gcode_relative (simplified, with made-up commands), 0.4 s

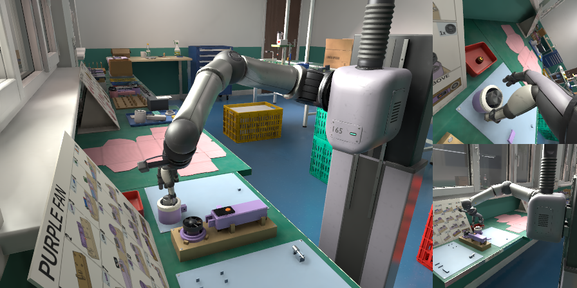R 553 -208 76, 0 0 -100, -26 -97 0, 72, tips 13 -3 104, 20 82 105, 6 82 105, -8 34 55. Base. Camera 878 379 448, -59 -73 -35, -78 63 1

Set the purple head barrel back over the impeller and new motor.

G91 G1 X-1.2 Y-0.1 Z-18.9 A0.1 B0.1 C0.5 S60.9
M100 (thumb) -0.1 5.9 0.0
M100 (index) 0.1 -4.5 0.1
M100 (middle) -1.0 -5.2 0.0
